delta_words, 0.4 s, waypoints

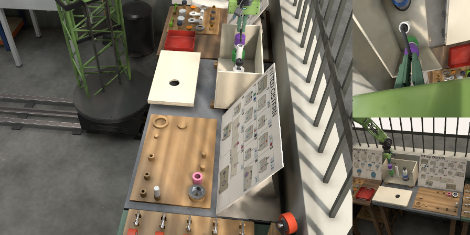R 232 815 1266, 0 100 0, -99 0 12, 6. Base. Camera 1819, -1 71 70, 100 2 0

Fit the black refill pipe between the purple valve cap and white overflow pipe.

R down 16 close 6 B500500500
